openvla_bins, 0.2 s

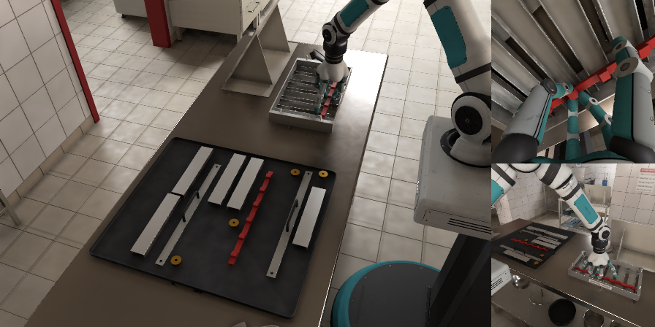R 299 -242 1527, 7 67 74, 95 19 -26, 12, tips 0 -13 146, 89 -29 145, 8 11 146, -8 11 146, -89 -29 145. Base. Camera 933, -4 -72 -69

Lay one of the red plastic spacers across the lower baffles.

128 131 131 128 128 128 0 128 128 128 128 128 128 128 128 128 128 128 128 128 128 128 128 128 128
